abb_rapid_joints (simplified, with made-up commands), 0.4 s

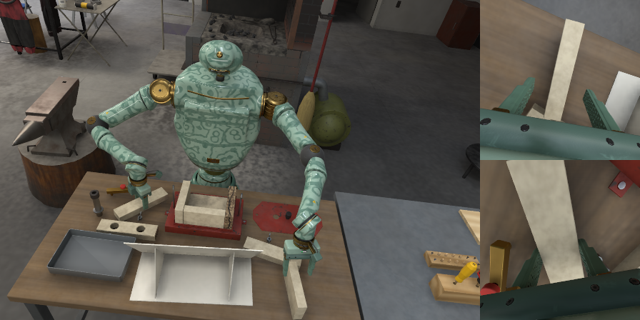R joints 46 60 -60 121 92 -104 -47, 380 -279 29, 0 1 -100, 71 71 0, 56. L joints 91 33 -91 46 104 -79 47, 692 358 116, 26 5 -96, 15 -99 -1, 78. Torso joints 285. Base. Camera 1342 89 1108, -78 2 -63, -6 99 10
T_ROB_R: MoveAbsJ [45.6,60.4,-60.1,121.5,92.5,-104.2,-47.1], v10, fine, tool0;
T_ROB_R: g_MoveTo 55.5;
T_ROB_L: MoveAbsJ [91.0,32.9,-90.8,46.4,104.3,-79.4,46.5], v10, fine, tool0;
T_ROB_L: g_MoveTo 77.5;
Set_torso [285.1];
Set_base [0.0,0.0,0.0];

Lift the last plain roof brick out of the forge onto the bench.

T_ROB_R: MoveAbsJ [45.6,60.4,-60.1,121.4,92.6,-104.2,-47.2], v10, fine, tool0;
T_ROB_R: g_MoveTo 83.8;
Set_base [-0.1,-0.1,0.0];
